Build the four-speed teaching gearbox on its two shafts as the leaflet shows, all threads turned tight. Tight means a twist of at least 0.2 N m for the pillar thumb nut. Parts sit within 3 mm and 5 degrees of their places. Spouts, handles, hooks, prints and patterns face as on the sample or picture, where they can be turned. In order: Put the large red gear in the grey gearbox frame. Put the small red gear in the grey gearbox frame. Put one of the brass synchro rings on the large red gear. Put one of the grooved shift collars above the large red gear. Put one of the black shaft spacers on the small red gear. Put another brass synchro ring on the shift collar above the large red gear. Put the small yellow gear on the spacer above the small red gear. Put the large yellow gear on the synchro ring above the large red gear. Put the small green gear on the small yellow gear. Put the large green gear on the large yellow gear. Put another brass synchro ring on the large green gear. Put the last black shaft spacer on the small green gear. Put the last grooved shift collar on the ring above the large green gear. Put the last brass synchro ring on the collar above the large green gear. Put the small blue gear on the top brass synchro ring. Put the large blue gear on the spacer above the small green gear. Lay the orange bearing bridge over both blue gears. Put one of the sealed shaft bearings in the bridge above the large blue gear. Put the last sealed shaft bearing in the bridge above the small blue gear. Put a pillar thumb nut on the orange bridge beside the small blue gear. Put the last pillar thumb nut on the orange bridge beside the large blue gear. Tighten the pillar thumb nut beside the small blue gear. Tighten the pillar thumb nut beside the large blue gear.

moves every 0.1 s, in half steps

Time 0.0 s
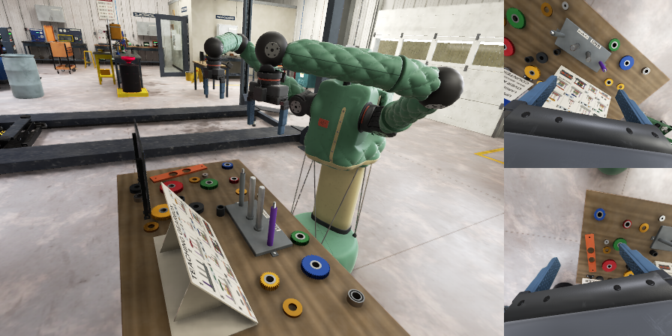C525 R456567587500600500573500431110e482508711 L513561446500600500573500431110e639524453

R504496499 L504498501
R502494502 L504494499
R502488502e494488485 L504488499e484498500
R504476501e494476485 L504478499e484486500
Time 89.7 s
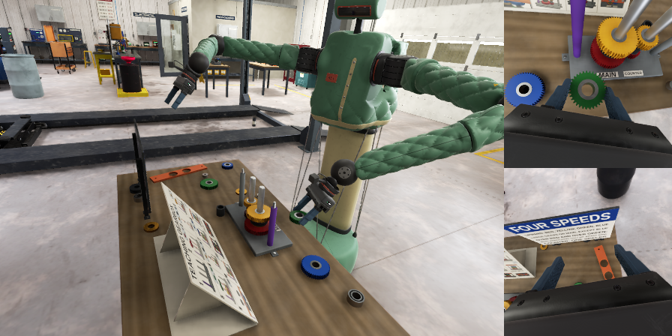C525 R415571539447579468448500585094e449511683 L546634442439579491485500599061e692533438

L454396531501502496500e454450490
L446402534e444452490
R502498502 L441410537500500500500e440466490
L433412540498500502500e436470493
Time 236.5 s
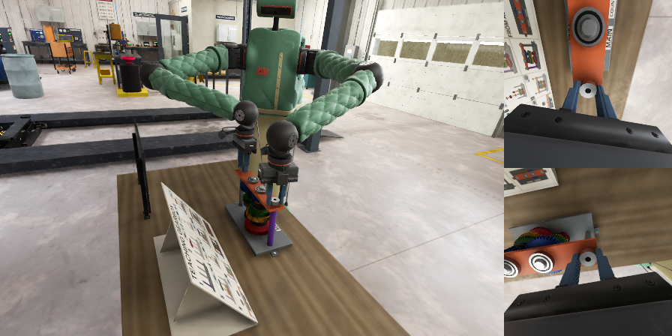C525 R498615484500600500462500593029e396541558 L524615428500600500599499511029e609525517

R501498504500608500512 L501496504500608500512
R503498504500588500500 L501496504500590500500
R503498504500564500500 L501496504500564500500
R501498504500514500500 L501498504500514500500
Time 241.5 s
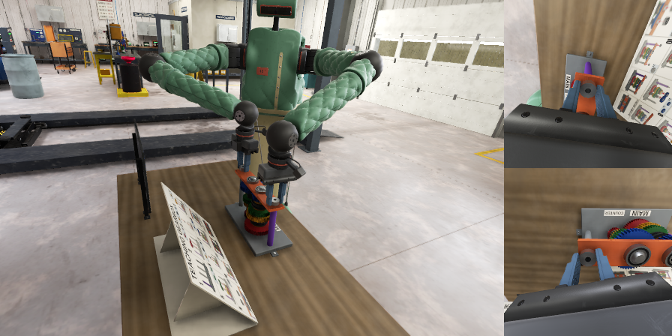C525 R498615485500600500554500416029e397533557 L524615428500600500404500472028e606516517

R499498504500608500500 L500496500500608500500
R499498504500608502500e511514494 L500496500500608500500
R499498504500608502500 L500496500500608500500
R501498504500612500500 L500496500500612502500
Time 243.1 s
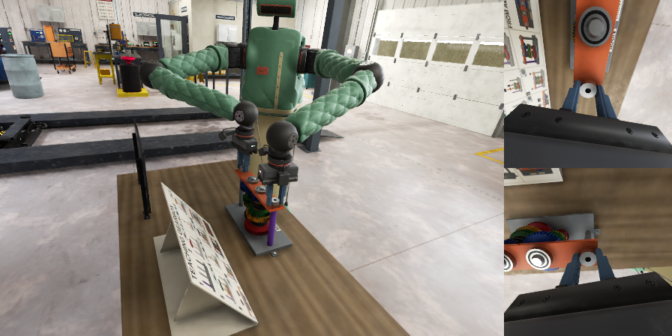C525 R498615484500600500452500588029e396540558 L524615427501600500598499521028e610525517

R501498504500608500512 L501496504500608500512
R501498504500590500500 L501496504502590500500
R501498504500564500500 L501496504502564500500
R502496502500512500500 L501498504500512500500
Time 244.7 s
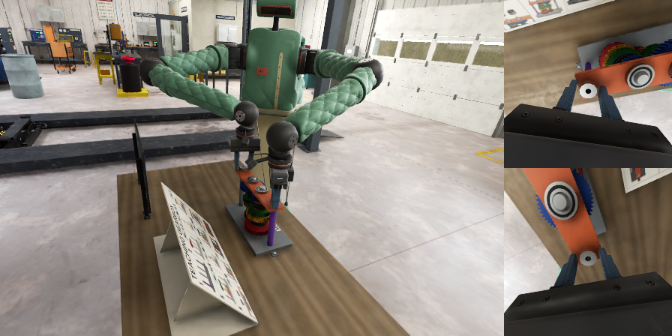C525 R498615485500600500407500464041e397537557 L524615428500600500493500600040e609522517

R500496502500392500500 L501496504500392500500
R498498502500392500500 L500498502500392498500e467508495
R500498502500392500500 L500498502500390498500
R500496502500390500500 L498496502498388500500
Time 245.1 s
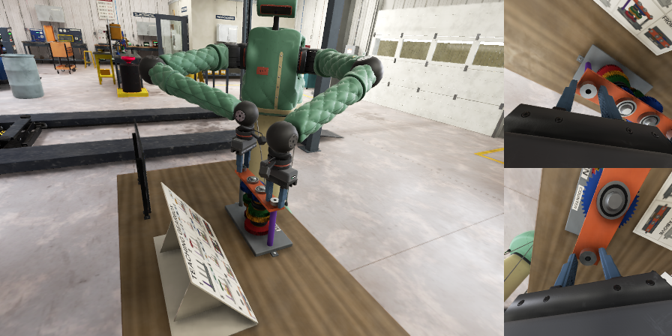C525 R498615485500600500459500409041e397535557 L524615427501600501424500565040e607520517

R501498504500388500500 L501496504498388500500
R500496502502390500500 L500494502500392500500e465508495
R500496502502390500500e511496492 L500496502500390500500
R500496502500390500500 L500496502500390498500
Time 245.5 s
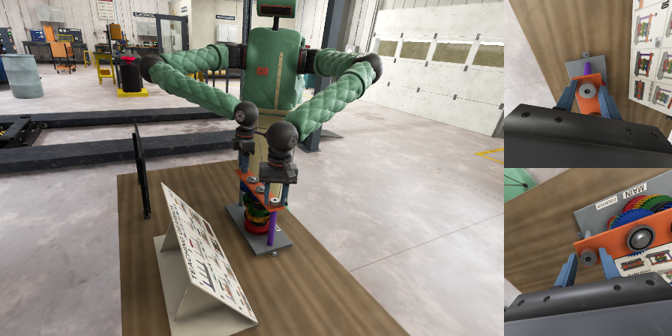C525 R498615485500600500530501405041e397533557 L524615428500600501400500498040e606517517

R500496502500392500500 L503496504500392498500
R500496502500390500500 L500494502500392500500
R500496502500390500500 L500496502500390500500e465506497
R500498502500390500500 L500496502500390498500
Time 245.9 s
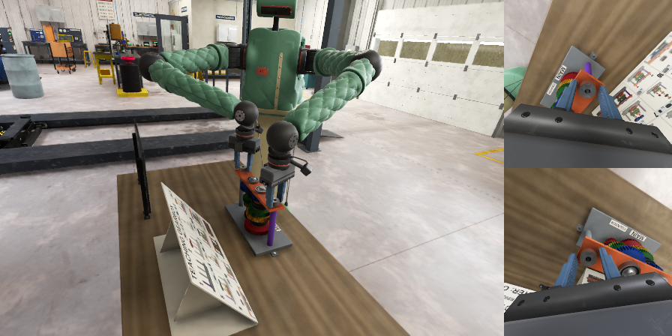C525 R498615485500600500593500464041e397532557 L524615428500600501439501421040e605515517

R500498502500390500500 L501496504500388498500
R500498502500390500500 L501496504498390500500
R500496502500392500482e513502492 L500496502498392500483
R502496502500410500500 L500498502500410500500
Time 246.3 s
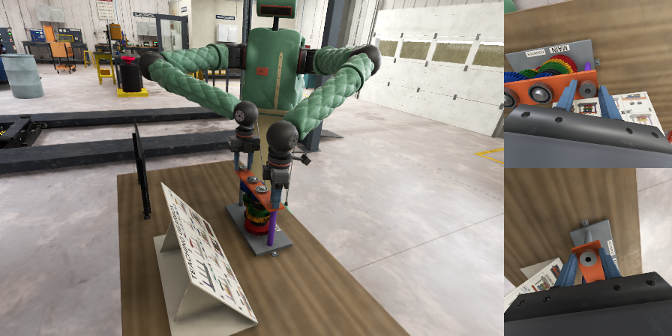C525 R498615485500600500591500542041e397531556 L524615428500600500515500401036e603511517

R500496502500432500500 L500496502500432500500
R501498504500460500500 L503496504500462500500
L503496504500488500500
L503496504500498500493
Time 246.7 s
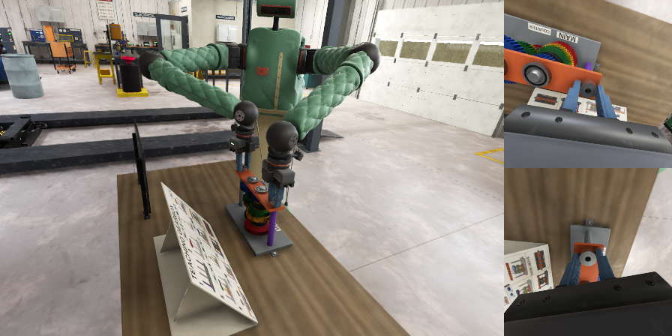C525 R498615484500600500573500569029e397530556 L524615428500600500545500411029e602509517

R501498504500502500493 L503496504500500500504
hold
hold
R501498504500524500500 L502496502500526500500
R501498504500552500504 L502496502500554500500
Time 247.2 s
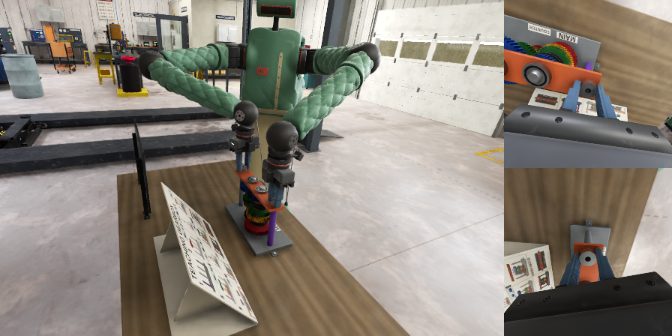C525 R498615484500600500577500564029e397530556 L524615428500600500540500408028e602510517

R500498502500582500500e513510492 L502496502500582500500
R501498504500600500500 L502496502500598500500
R501498504500610500500 L502496502500608500500e479540493
R501498504500610500500 L502496502500610500500
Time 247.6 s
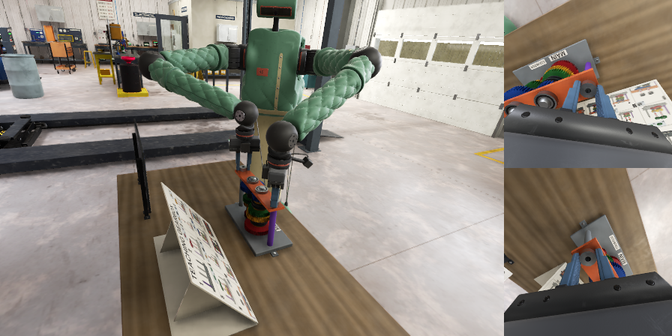C525 R498615485500600500599500512029e397530556 L524615428500600500483500401028e604513517

R501498504500610500500 L502496502500612500500
R501498504500612500500 L502496500500612500500
R501498504500612500500 L502496500500612500500
R501498504500610500500 L502496500500610500500
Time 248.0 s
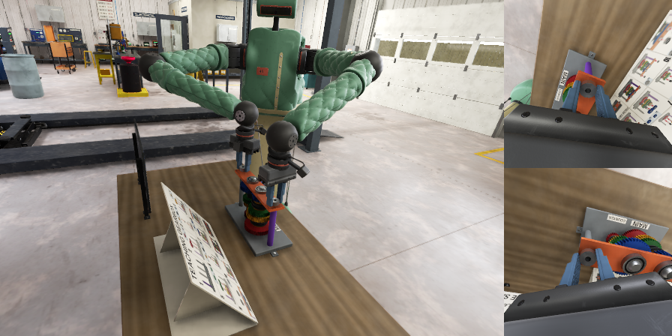C525 R498615484500600500571500430029e397532557 L524615428500600501412500452028e606516517

R501498504500612500500e511516494 L500496500500612500500
R501498504500610500500 L500498500500610500500
R498498502500612500500 L500498500500610500500
R500498502500500500500 L501496504500500500500
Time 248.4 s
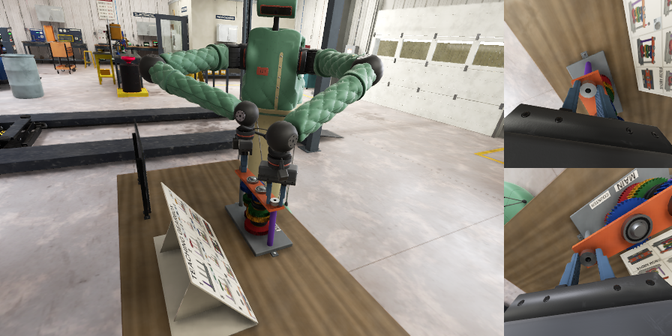C525 R498615484500600500500500400030e397534557 L524615428501600501405501530028e607520517

hold
hold
hold
hold
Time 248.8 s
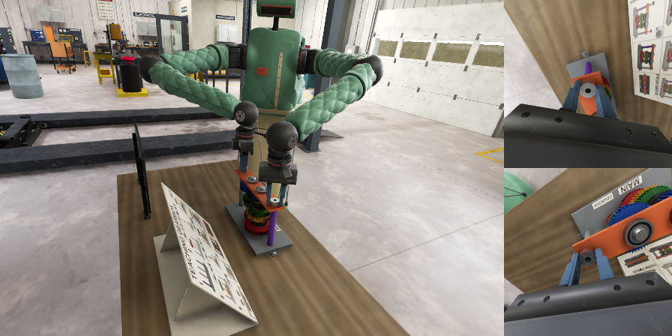C525 R498615484500600500519500402028e397534557 L524615428501600501401500510028e607519517

L499496504500504500500
L499496504500524500500
L501496504500550500500
L501496504500576500500
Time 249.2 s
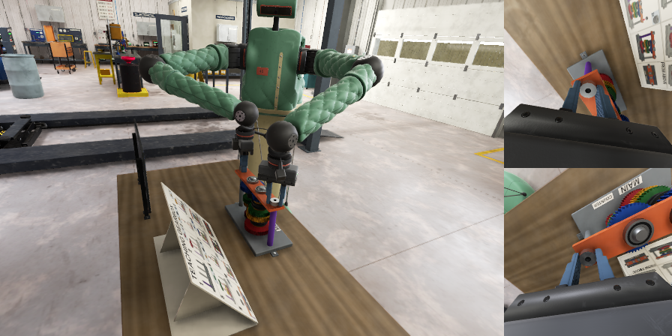C525 R498615484500600500519500402028e397534557 L524615428501600501404500527028e608520517

L501496504500596500500e475528496
L499496504500606500500
L499496504500610502500
L499496504502608502500
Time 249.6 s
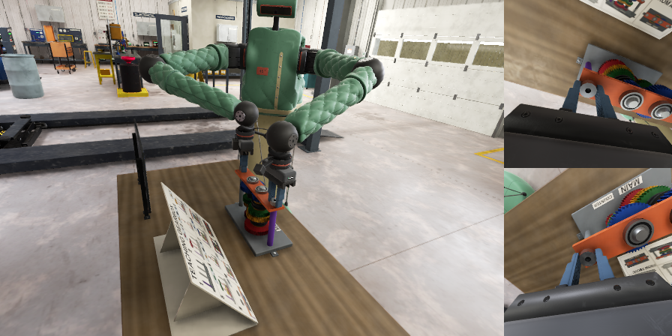C525 R498615484500600500519500402028e397534557 L524615428501600500456500590028e609522517

L499496504502608500500
L499496504502610500500e473528498
L499496506502610502500
L499496506502608502500
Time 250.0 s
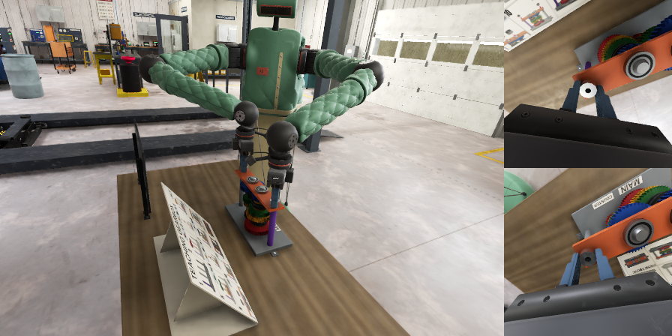C525 R498615484500600500519500402028e397534557 L524616428501600500532500595028e609524517

L499496506502608500500
L499496506502608500500
L499498506502604500500e471526496
R501496504 L503496504500466500500
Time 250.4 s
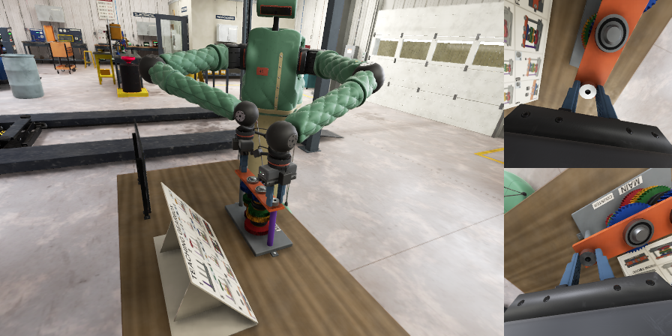C525 R498615484500600500520500402028e397534557 L524616428500600500584500554030e610525517

hold
hold
hold
hold
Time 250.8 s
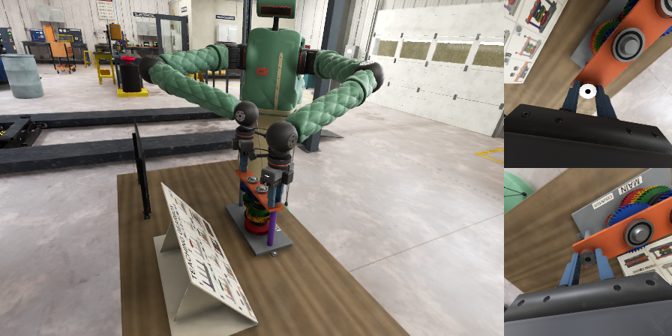C525 R498615484500600500520500402028e397534557 L524616428500600500562500578029e610525517

R501496504500510500500 L503496504500502500500
R501496504500520500500 L503496504500506500500
R501496504500524500500 L503496504500510500500
R501496504500524500500 L503496504500510498500
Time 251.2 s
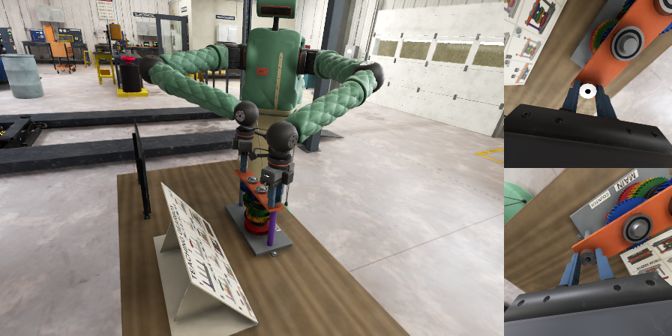C525 R498615484500600500508500400028e397534557 L524616428500600500565500576029e610525517

R499496504500522500500 L503496504500510498500
R498496502500518500500 L503496504500510500500
R499496504500516500500 L503496504500508500500
R501496504500512500500
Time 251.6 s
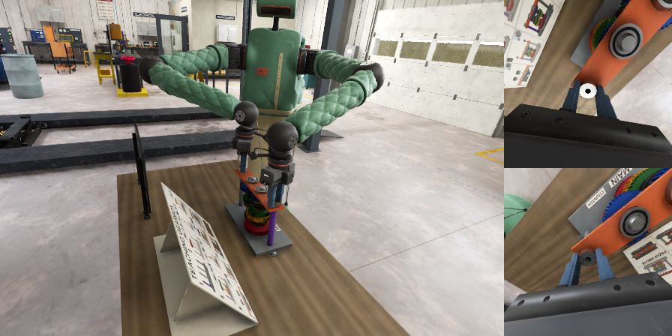C525 R498615484500600500497500400029e397535557 L524616428500600500567500574029e610525517

hold
hold
R500496502500500500500 L501496504500500500500
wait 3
R501496504500500500512 L501496504500500500512
hold
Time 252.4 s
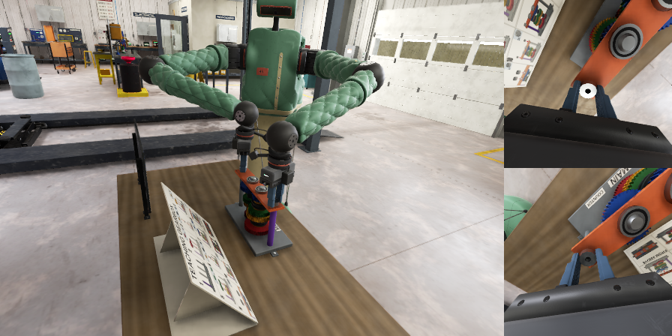C525 R498615484500600500497500400031e397535557 L524616428500600499567500574031e610525517

hold
hold
hold
R500498500
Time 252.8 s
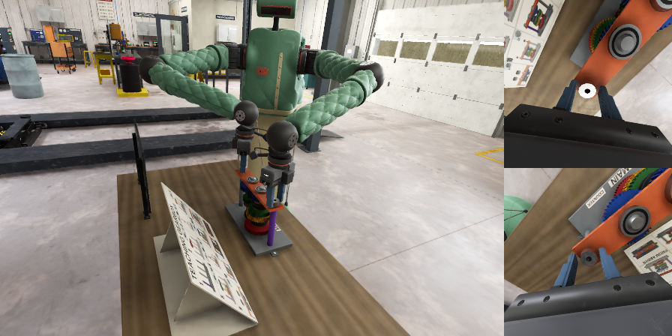C525 R498615485500600500497500400041e397535557 L524615428500600500567500574041e610525517

hold
hold
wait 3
R498496502500502500500 L499496504500504500500
hold
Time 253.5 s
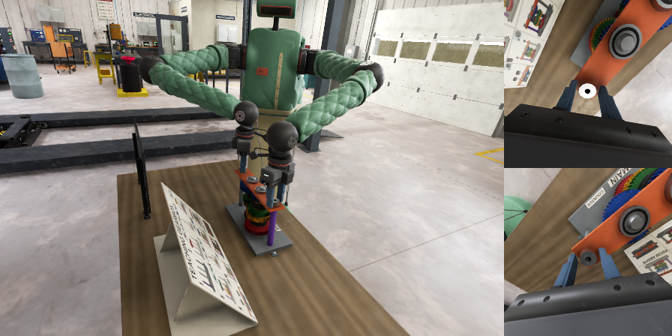C525 R498615485500600500496500400041e397535557 L524615428500600500567500574041e610525517

R498496502500502500500
hold
hold
R501488504 L500484502
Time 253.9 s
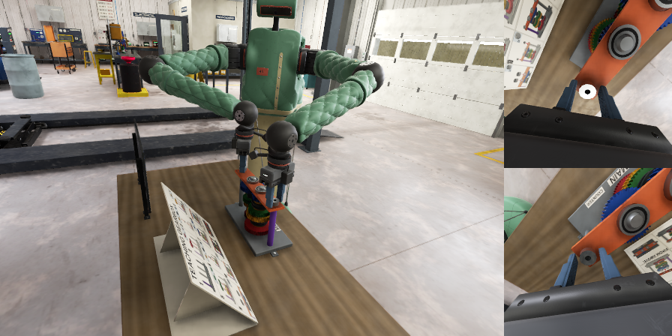C525 R498615485500600500495500400041e396535557 L524615428500600500569500573041e610525517

R501476504 L502470502
R499458504 L503450504
R499446506 L505440505
R496448513 L511444506
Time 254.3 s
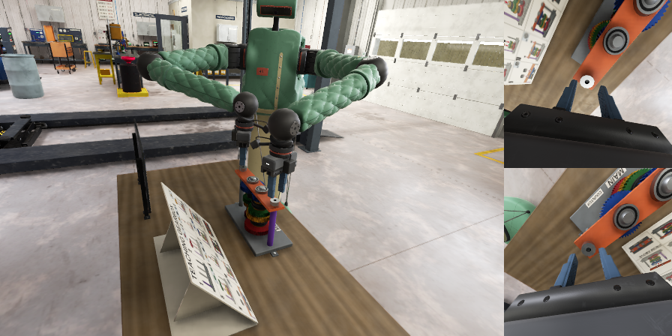C525 R497606485500600500495500400041e395531558 L525606428500600499569500573041e612521518

R491460520 L522458509
R480464531 L538454511
R472462544 L551448515
R468458555 L553448517
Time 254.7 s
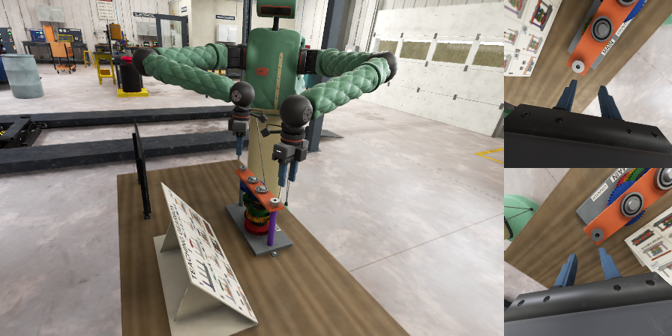C525 R493599493500600500495500400041e389528562 L533596430500600499569500573041e620515519

R464454560 L547450515
R467460551 L532466512
R471468540 L521478507
R482480527
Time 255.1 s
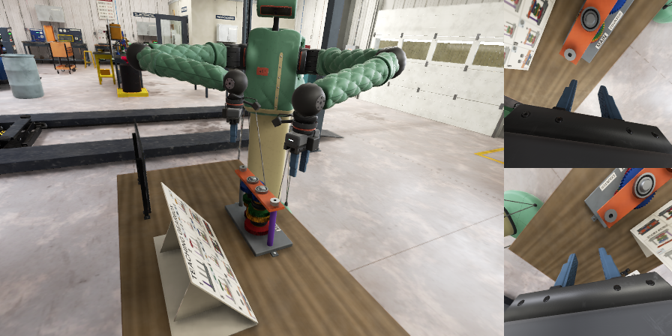C525 R486591503500600500495500400041e380524569 L540590432500600499569500573041e628512522

R490486518e496494503 L502496502e479512493
R495492509 Le475508492
hold
hold
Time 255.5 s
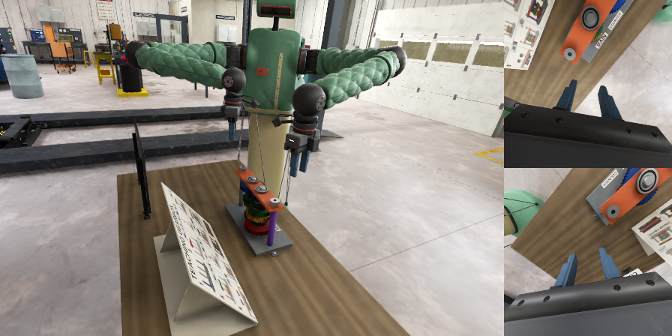C525 R485590504500600500495500400041e379522571 L540590432500600500569500573041e628511522

R503496504
hold
hold
L500498502
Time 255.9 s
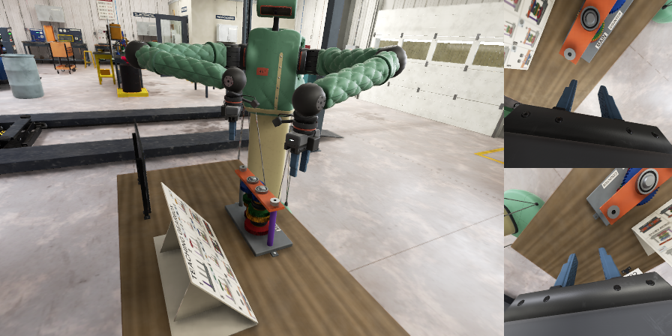C525 R486590504500600500495500400041e379522571 L540590432500600500569500573041e628511522

hold
L500498502
hold
hold
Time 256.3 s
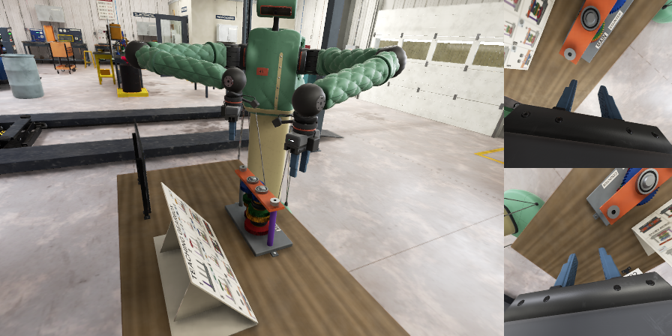C525 R486590504500600500495500400041e379522571 L540590432500600500569500573041e628511522

hold
hold
hold
hold
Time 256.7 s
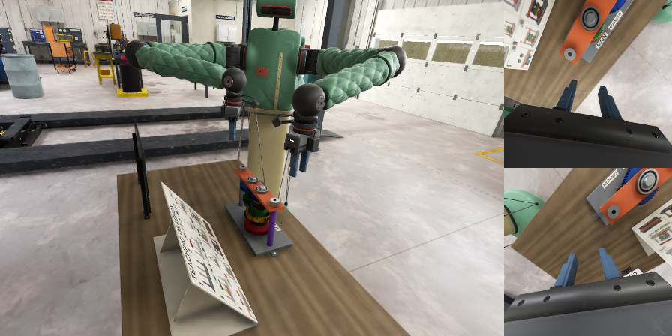C525 R486590504500600500495500400041e379522571 L540590432500600500569500573041e628511522

done
